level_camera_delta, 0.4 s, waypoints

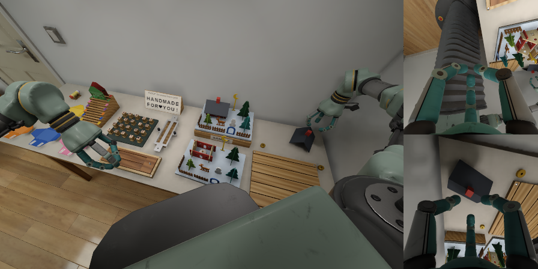R 558 548 488, 0 100 -1, -59 0 -81, 44, tips 0 -30 146, 26 15 147, -26 15 147. L -277 427 221, 48 83 -28, 12 25 96, 14, tips 0 15 147, 13 -7 147, -13 -7 147. Base. Head -20 52. Camera 671, 0 79 61, 100 0 0

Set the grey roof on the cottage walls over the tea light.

R503548503501502501500t500501500i499499500m501499500 L500500500t500501500i500500500m500500500 B500500500
